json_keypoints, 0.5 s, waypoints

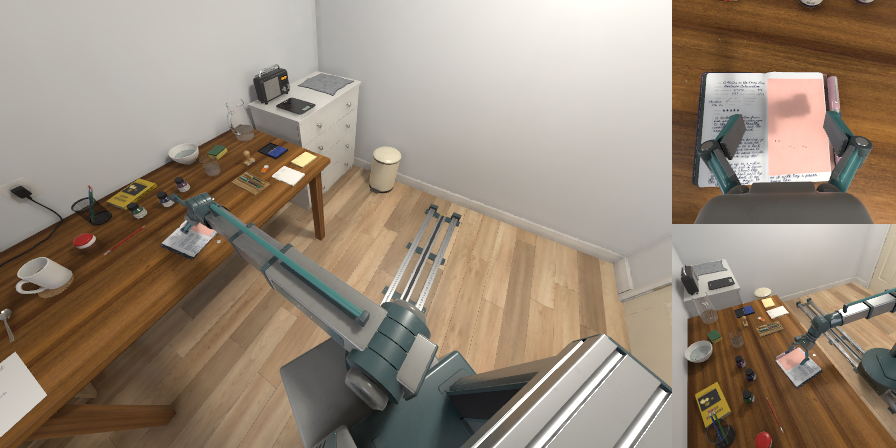R 835 365 49, 55 37 -75, 63 -78 8, 96. Base. Camera 22 133 771, 55 -30 -77, -48 -88 0
{"arm": {"points": [769.3, 321.3, 139.0, 798.4, 410.3, 44.2, 871.0, 320.5, 52.9]}, "base": [0.0, 0.0, 0.000]}

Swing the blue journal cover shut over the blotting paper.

{"arm": {"points": [659.7, 341.1, 110.9, 697.4, 440.2, 30.1, 770.1, 350.0, 36.7]}, "base": [0.1, 0.1, 0.000]}
